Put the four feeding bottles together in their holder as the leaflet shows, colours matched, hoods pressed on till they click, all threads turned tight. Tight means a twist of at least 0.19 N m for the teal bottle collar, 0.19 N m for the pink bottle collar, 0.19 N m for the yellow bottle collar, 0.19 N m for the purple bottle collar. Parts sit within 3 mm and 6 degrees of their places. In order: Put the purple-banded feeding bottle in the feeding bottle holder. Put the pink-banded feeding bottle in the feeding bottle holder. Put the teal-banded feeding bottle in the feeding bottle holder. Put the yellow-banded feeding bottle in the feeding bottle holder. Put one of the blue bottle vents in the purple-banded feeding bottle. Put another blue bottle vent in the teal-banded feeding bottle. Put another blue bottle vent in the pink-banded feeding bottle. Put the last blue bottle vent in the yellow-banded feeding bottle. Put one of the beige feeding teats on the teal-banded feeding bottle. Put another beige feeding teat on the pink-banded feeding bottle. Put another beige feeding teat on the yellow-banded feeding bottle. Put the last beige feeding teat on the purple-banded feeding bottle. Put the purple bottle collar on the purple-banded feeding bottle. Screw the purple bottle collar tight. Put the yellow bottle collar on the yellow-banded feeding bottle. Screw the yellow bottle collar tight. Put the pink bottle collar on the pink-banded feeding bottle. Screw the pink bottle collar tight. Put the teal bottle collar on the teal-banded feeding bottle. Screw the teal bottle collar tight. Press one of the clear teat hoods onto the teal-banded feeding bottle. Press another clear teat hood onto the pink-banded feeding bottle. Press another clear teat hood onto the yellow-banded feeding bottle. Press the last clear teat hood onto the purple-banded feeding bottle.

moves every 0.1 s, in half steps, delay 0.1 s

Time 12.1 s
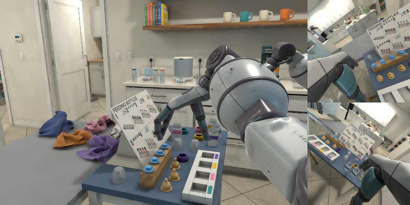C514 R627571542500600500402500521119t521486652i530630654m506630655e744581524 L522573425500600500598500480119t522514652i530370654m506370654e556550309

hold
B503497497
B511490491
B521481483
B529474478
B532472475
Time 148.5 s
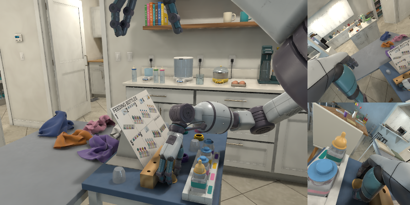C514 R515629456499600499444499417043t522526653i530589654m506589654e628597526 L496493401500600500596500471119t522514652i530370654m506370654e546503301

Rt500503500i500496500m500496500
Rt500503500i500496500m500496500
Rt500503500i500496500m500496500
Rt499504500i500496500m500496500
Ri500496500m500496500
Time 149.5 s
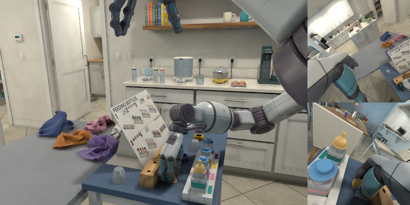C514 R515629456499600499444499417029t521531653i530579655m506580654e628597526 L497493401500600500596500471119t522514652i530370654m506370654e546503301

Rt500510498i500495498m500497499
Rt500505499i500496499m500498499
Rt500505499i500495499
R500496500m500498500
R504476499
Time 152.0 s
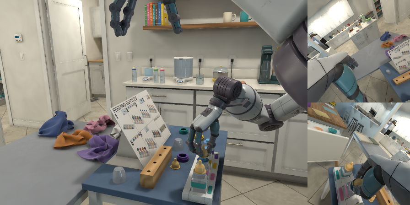C514 R545601453499600498410498457022t521536652i530577655m506579654e644598535 L497493401500600500596500471119t522514652i530370654m506370654e546503302

R500510500
R500512500
R500510500
R500510500
R500512500
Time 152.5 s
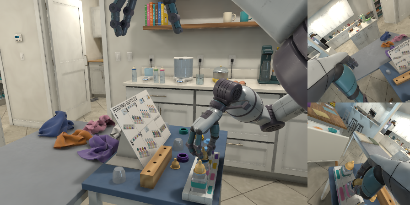C514 R545603453499600498410498457022t521536652i530577655m506579654e645598535 L497493401500600500596500471119t522514652i530370654m506370654e546503301

R500514500
R500510500
hold
hold
hold
Rt500507499i499495499
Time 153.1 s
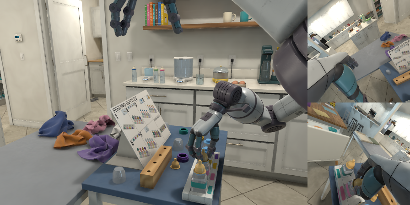C514 R545605453499600498410498457025t521533653i530578655m505579654e646599535 L497493401500600500596500471119t522514652i530370654m506370654e546503301

R500500500t500502500i500498500m500499500
Rt500500499i500501500m500501500
Rt500500499
Rt500500499i500501500m500501500
Rt500499500i500501500m500501500
R500498500t500497501i500503500m500503500
R500494500t500493501i500510500m500508500
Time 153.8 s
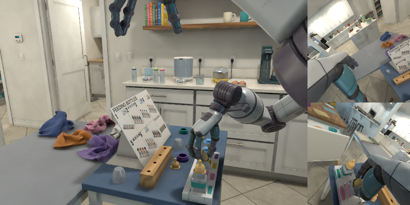C514 R545605453499600498410498457029t521532652i531580655m505581654e646599535 L497493401500600500596500471119t522514652i530370654m506370654e546503301

R500474500t500491501i500513500m500511500
R498452501t500489500i499513500m500512500
R494436508500496500500t500491500i499509500m501509500
R487438519500488500500t500495500
R476448537499472498500t500499500
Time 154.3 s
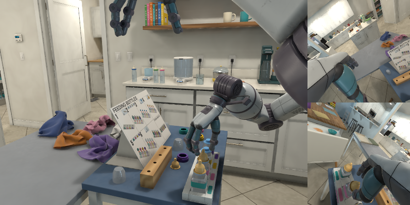C514 R544595454498600498411498455057t521519653i530596655m506596654e641594537 L497493401500600500596500471119t522514652i530370654m506370654e546503301

R466464553499458498500m500501500
R460490558499450498500
R460516556500450500500
R462536549500450500500
R464548542500450500500
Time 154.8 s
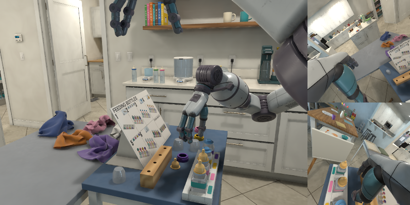C514 R536591466499600498434498425058t521519653i530597655m506597654e637586542 L497493401500600500596500471119t522514652i530370654m506370654e546503301

R466556538502450499500
R467560535502448499500
R467560535500448500500
R467562535501448502500
R468566537503450500500
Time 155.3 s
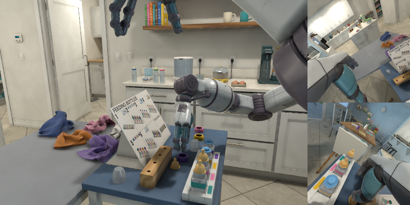C514 R526607476500600498479498402058t521519653i530597655m506597654e629585538 L496493401500600500596500471119t522514652i530370654m506370654e546503302

R469568535503454500500
R476564525503470500500
R486554514503486500500
R495532504
R500510503
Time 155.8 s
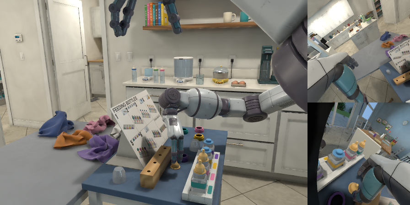C514 R521621482500600499502499400058t521519653i530597655m506597654e623585534 L496493401500600500596500471119t522514652i530370654m506370654e546503302

hold
R500500500500500500500
hold
R500500500
R500508500t501504500i500496500m500497500
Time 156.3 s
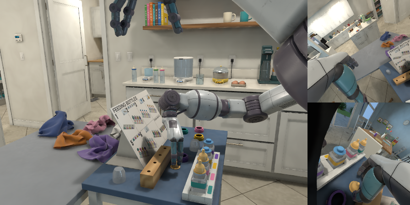C514 R521622482500600500502500400058t521519653i530597655m506597654e623585534 L497493401500600500596500471119t522514652i530370654m506370654e546503301

R500522500t501505500i500494500m500495500
R500534500t500505500i500494500m500495500
R500534500t500504500i500494500m500495500
R500524500t500504500i500493500m500495500
Rt500504500i500494500m500495500
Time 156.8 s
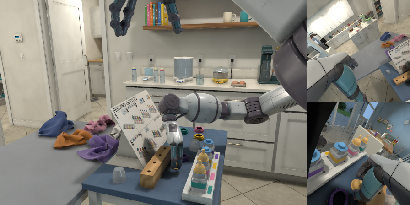C514 R521628482500600499502499400045t521524653i530589655m506591654e624587532 L497493401500600500596500471119t522514652i530370654m506370654e546503301

Rt500504500i500493500m500495500
Rt500504500i500493500m500495500
R500500500t500504500i500493500m500495500
Rt500505500i500493500m500495500
Rt500505500i500493500m500495500
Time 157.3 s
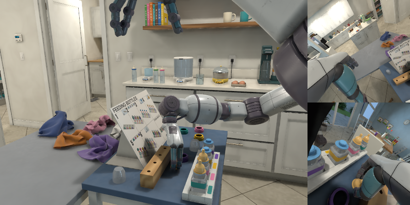C514 R521628482500600500502500400031t522530653i529579655m506583654e624588532 L497493401500600500596500471119t522514652i530370654m506370654e546503301

Rt499500500i500498499m500495500
Rm500495500
Rt500500499m500495500
Rm500495500
Rt501505500i500498500m500500499
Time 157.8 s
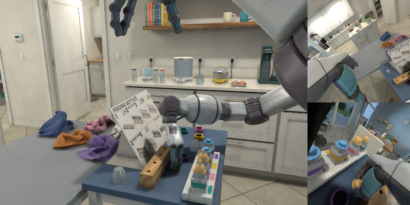C514 R521628482500600500502500400027t521529653i530577655m506576655e624588532 L497493401500600500596500471119t522514652i530370654m506370654e546503301

Rt501509499i500496499m500500499
Rt500510499i500496499
Rm500498499
Ri500495498m500497499
hold
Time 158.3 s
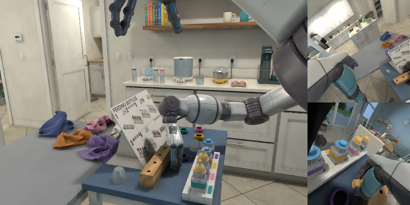C514 R521629482500600500502500400024t521532653i530576655m506577654e624588532 L497493401500600500596500471119t522514652i530370654m506370654e546503301

R500496500
R506478498500502500500
R511454494500508500500
R522436489500524500500
R534428485500538500500
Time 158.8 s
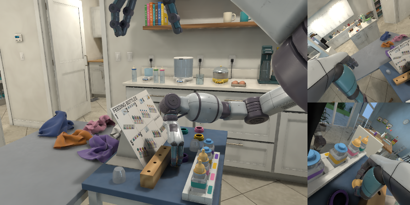C514 R523621481500600500494500400023t521532653i530575654m506576654e626587535 L496493401500600500596500471119t522514652i530370654m506370654e546503301

R543426483498546501500
R546426483498550501500t501508498i500495499e560494542
R548428489497550500500t501509498i500494499m500497499
R551432492499550498500t501509498
R557440494499550498500
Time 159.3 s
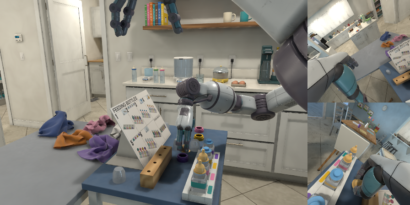C514 R534604478500600500457500410022t521534653i530575654m506576654e641585545 L497493401500600500596500471119t522514652i530370654m506370654e546504302

R566454490498550501500
R570474482498544501500t501509498
R565494475500538500500
R546516478499524498500
R525528487499512498500
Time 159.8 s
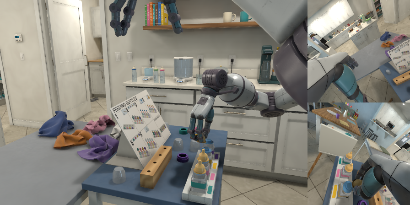C514 R550596474499600500426500433021t521534653i530575654m506575654e656585550 L497493401500600500596500471119t522514652i530370654m506370654e546503302

R509524495
hold
R500500500
hold
hold
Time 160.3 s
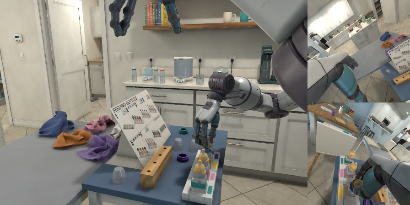C514 R552600473500600499424500435021t521534653i530575654m506575654e658586550 L496493401500600500596500471119t522514652i530370654m506370654e546503302

R500502500
R500504500
R500508500
R500508500
R500510500
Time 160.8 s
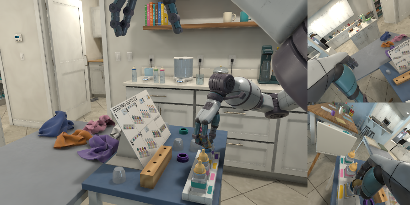C514 R552601473500600499424500435021t521534653i530575654m506575654e659587550 L496493401500600500596500471119t522514652i530370654m506370654e546503302

R500510500
R500510500
R500510500
R500512500
R500514500499500498500
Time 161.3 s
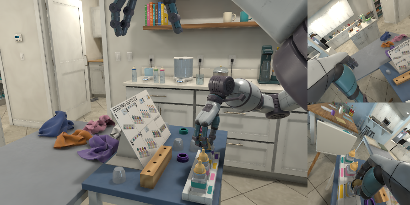C514 R552602473500600499424499435020t521534653i530574654m506575653e660587550 L497493401500600500596500471119t522514652i530370654m506370654e546503302

R500514500
hold
hold
hold
R500502500
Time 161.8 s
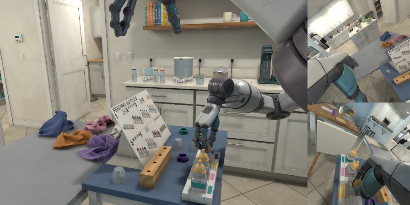C514 R552604473501600499424500435023t521533653i530576655m506576654e660588549 L497493401500600500596500471119t522514652i530370654m506370654e546503302

Rt501507498i499494498m500498499
Rt500503500i500498500m500499500
R500500500t501500500i500501500m501500500
Rt500499500m500501500
hold
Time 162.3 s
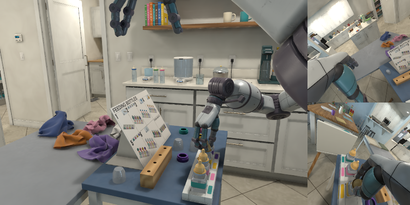C514 R552604473501600499424500435026t521531653i530577655m506577655e660588549 L497493401500600500596500471119t522514652i530370654m506370654e546503302

Rt500499500i500501500m500501500
Rt500497500i500503500m500503500
Rt500494500i500509500m500510500
R498494501t500492499i500513499m500513499
R500474500t501491500i499513500m500513500
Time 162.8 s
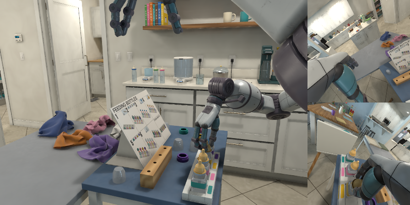C514 R552604473501600499424500435037t521527653i530583655m505584655e660588549 L497493401500600500596500471119t522514652i530370654m506370654e546503302

R498456501t501490500i499512500m500511500
R499452508t500494500
R498460520500502500500t500498500
R494474546500508500500t500501500i500501500
R491488572500514500500
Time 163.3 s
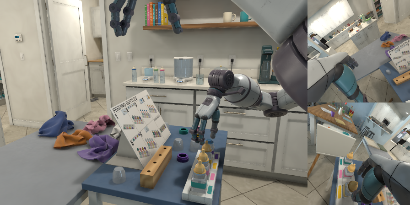C514 R552594475500600499424499435060t521517653i530597655m505597654e658583552 L496493401500600500596500471119t522514652i530370654m506370654e546503302

R486498597500528500500
R485502608500540500500
R483502615500548500500
R481504616502550499500
R478506616503550500500
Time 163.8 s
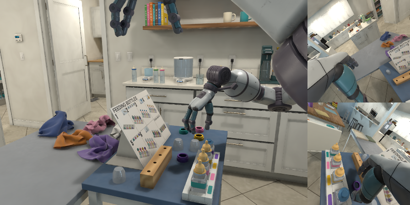C514 R547594504501600498406500465059t521518653i530597655m505597654e669578558 L497493401500600500596500471119t522514652i530370654m506370654e546504302

R478508616503550500500
R477508614501550502500
R475508615501550502500
R473510615503550500500
R471512614503552500500
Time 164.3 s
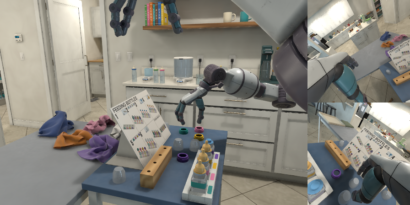C514 R542596530500600498400500504059t521518653i530597655m505597654e674575560 L497493401500600500596500471119t522514652i530370654m506370654e546503302

R466512610504552502500
R463512610504550502500
R459510611503548500500
R455510609503544500500
R449514606503532500500
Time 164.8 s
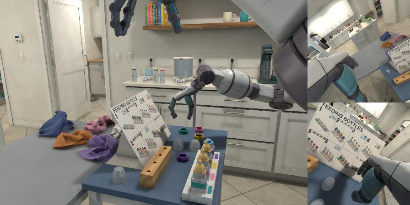C514 R533599558500600498411501545059t521518653i530597655m505597654e666577558 L497493401500600500596500471119t522514652i530370654m506370654e546503302

R444516602504520499500
R437516600
R433518596
R428520592503500503500
R423524586
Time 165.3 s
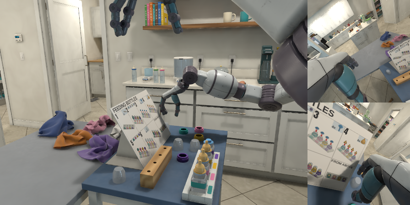C514 R519603584501600498417502556059t521518653i530597655m505597654e649575554 L497493401500600500596500471119t522514652i530370654m506370654e546503302

R420530583
R421540577
R429552571
R438562561
R462562542
